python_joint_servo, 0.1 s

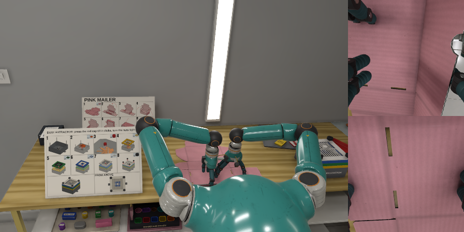R joints 120 58 -88 108 94 -77 -14, 489 -99 16, 2 0 -100, 1 100 0, 126, tips 0 -76 145, 12 75 146, -12 75 146. L joints 133 51 -93 119 97 -75 94, 420 36 57, 8 0 -100, -100 1 -8, 94, tips 0 58 145, 12 -53 147, -12 -53 147. Torso joints 346. Base. Camera -580 338 944, 87 -11 -48, -11 -99 3
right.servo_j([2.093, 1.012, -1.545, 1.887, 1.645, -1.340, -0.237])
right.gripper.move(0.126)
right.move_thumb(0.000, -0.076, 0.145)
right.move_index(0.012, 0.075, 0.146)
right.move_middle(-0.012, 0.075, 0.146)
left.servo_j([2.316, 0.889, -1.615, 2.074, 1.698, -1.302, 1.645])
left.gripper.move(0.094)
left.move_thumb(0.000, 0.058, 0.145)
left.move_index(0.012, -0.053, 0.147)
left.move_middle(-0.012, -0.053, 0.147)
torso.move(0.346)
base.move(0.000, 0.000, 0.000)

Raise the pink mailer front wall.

right.servo_j([2.077, 1.010, -1.553, 1.889, 1.638, -1.326, -0.240])
right.gripper.move(0.119)
right.move_thumb(0.000, -0.066, 0.149)
right.move_index(0.012, 0.070, 0.148)
right.move_middle(-0.012, 0.072, 0.148)
left.servo_j([2.283, 0.876, -1.593, 1.891, 1.792, -1.344, 1.457])
left.gripper.move(0.076)
left.move_thumb(0.000, 0.049, 0.146)
